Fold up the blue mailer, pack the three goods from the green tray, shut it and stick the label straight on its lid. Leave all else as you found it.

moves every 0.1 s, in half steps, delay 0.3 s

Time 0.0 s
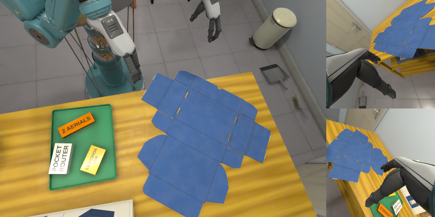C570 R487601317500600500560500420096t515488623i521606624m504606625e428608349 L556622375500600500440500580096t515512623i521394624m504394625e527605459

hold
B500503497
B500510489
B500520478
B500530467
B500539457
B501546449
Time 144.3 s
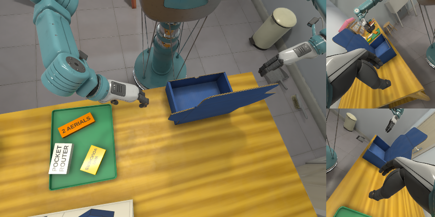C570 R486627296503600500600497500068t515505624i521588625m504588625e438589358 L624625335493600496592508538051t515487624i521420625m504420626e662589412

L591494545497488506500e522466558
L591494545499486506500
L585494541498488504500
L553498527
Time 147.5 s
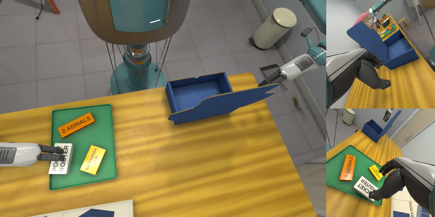C570 R432629256503600500600497498068t515505624i521588625m504588625e392588322 L613622317486599491583517553051t515487624i521420625m504420626e625579400

R504558504
R500542502
R500534500
R500530500
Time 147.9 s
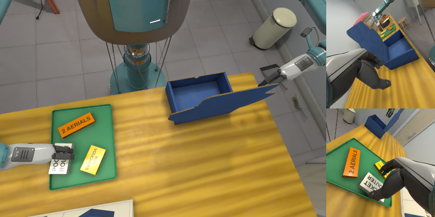C570 R434644257503600500600497498068t515505624i521588625m504588625e394593323 L613622317486599491583517553051t515487624i521420625m504420626e625579399

R500518500
hold
R500502500
Rt500505500i500495500m500495500
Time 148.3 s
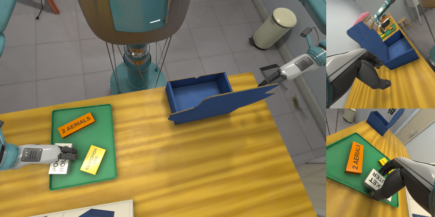C570 R433651258503600500600497498068t515505624i521588625m504588625e396596323 L613622317486599491583517553051t515487624i521420625m504420626e625579399

hold
Rt500505500i500495500m500495500
Rt500505500i500495500m500495500
Rt500505500i500495500m500495500
Rt500505500i500495500m500495500
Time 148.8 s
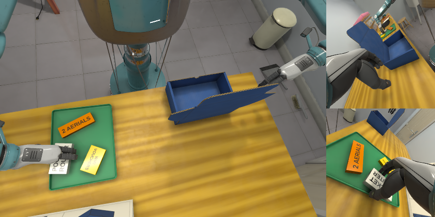C570 R433651258503600500600497497062t515507624i521584625m504584625e397596323 L613622317486599491583517553051t515487624i521420625m504420626e625579399

Rt500501500i500495500m500495500
Ri500495500m500501500
Ri500495500
Rt501504500i500499500m500498499
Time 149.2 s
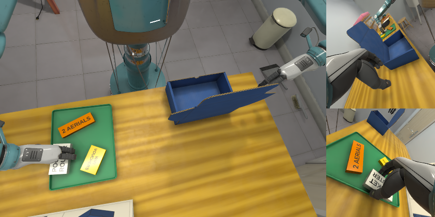C570 R433651258503600500600497498055t515509624i521578625m504579626e397596323 L613622317486599491583517553051t515487624i521420625m504420626e625579399

Rt501511500i500497499m500495499
Rt501516499i500493499m500493499
Rt501517499i499492499
Rt501517499i499491499m500494499
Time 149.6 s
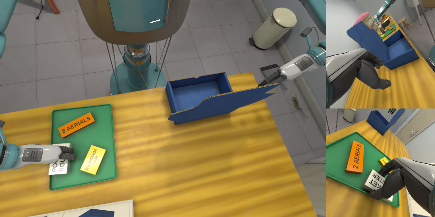C570 R433651258503600500600497498054t515508624i521576625m504578625e397596323 L613622317486599491583517553051t515487624i521420625m504420626e625579399

R502504500
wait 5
R500496498
R500486500
R500474500
R500468500
